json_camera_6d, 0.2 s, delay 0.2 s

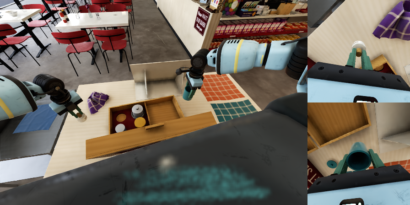R 207 -62 659, -1 62 78, -10 -78 62, 59. L -400 60 593, -1 61 79, 62 -61 49, 17. Base. Head -17 52. Camera 622, 0 -62 -78
{"right": {"position": [0.207, -0.062, 0.659], "rotation": [-0.995, 0.070, -0.065, -0.095, -0.779, 0.620], "gripper": 0.059}, "left": {"position": [-0.400, 0.060, 0.593], "rotation": [-0.783, -0.496, 0.376, 0.622, -0.614, 0.486], "gripper": 0.017}, "base": [0.000, 0.000, 0.000], "head": [-0.301, 0.900]}

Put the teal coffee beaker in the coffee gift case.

{"right": {"position": [0.136, -0.052, 0.644], "rotation": [-0.997, 0.058, -0.058, -0.082, -0.779, 0.622], "gripper": 0.049}, "left": {"position": [-0.400, 0.060, 0.593], "rotation": [-0.783, -0.495, 0.377, 0.622, -0.614, 0.486], "gripper": 0.000}, "base": [0.000, 0.000, 0.001], "head": [-0.302, 0.899]}
